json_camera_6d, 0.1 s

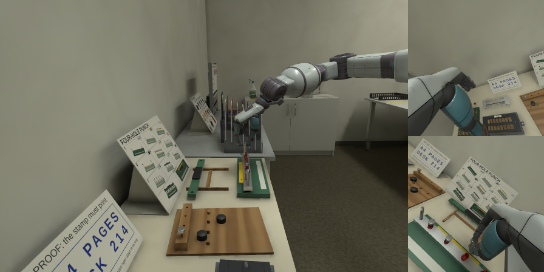R 175 26 1108, 0 96 26, -100 1 -7, 5, tips 22 41 153, 24 76 155, 9 56 79. L 106 -217 358, 4 96 26, 98 -9 18, 119, tips 22 14 152, 30 -130 154, 6 -130 154. Camera 479, -4 -96 -26
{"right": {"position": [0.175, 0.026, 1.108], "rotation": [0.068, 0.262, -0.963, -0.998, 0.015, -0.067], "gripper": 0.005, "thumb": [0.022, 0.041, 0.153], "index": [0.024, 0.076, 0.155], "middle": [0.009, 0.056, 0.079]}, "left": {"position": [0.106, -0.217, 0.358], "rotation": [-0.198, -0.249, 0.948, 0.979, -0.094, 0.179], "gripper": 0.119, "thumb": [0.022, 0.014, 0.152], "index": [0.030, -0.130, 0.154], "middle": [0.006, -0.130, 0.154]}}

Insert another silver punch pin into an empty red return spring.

{"right": {"position": [0.184, 0.031, 1.127], "rotation": [0.068, 0.262, -0.963, -0.998, 0.018, -0.065], "gripper": 0.000, "thumb": [0.023, 0.048, 0.151], "index": [0.025, 0.071, 0.153], "middle": [0.009, 0.055, 0.080]}, "left": {"position": [0.105, -0.217, 0.358], "rotation": [-0.198, -0.248, 0.948, 0.979, -0.094, 0.180], "gripper": 0.119, "thumb": [0.022, 0.014, 0.152], "index": [0.030, -0.130, 0.154], "middle": [0.006, -0.130, 0.154]}}
